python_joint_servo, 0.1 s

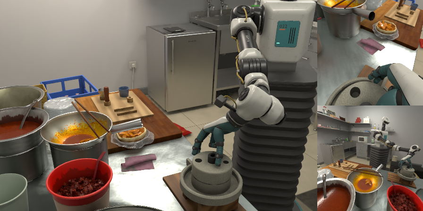R joints 62 -6 31 -36 -101 150, 637 -293 174, 41 -20 -89, -73 -65 -19, 87, tips 15 -4 125, 24 98 126, 7 98 126, -10 40 66, -21 39 60. Torso joints 389. Base. Camera 1473 -286 719, -90 -17 -41, -18 98 -1
arm.servo_j([1.084, -0.099, 0.536, -0.632, -1.760, 2.617])
arm.gripper.move(0.087)
arm.move_thumb(0.015, -0.004, 0.125)
arm.move_index(0.024, 0.098, 0.126)
arm.move_middle(0.007, 0.098, 0.126)
arm.move_ring(-0.010, 0.040, 0.066)
arm.move_little(-0.021, 0.039, 0.060)
torso.move(0.389)
base.move(0.000, 0.000, 0.000)

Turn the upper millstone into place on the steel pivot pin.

arm.servo_j([0.943, -0.093, 0.808, -0.648, -1.730, 2.451])
